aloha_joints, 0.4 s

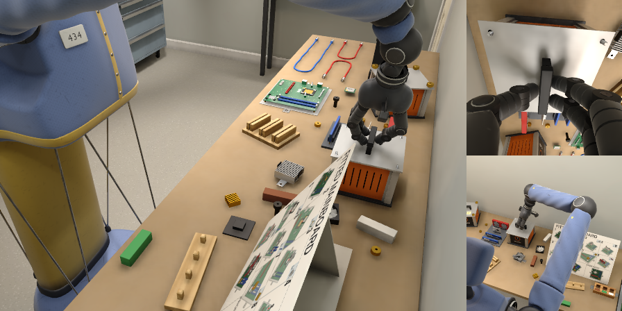R joints 111 11 -119 84 -49 30 -10, 851 125 145, -4 30 -95, -100 -1 4, 14, tips 0 -19 177, 15 17 178, -15 17 178. Torso joints 648. Base. Camera 837 -772 662, -30 76 -57, 93 37 1
[1.944, 0.191, -2.085, 1.462, -0.856, 0.516, -0.173, 0.09, 0.000, -0.019, 0.177, 0.015, 0.017, 0.178, -0.015, 0.017, 0.178, 0.648, 0.000, 0.000, 0.000]

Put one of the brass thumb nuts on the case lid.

[1.944, 0.190, -2.085, 1.461, -0.856, 0.516, -0.173, 0.18, 0.000, -0.026, 0.177, 0.015, 0.024, 0.178, -0.015, 0.025, 0.178, 0.648, 0.000, 0.000, 0.000]
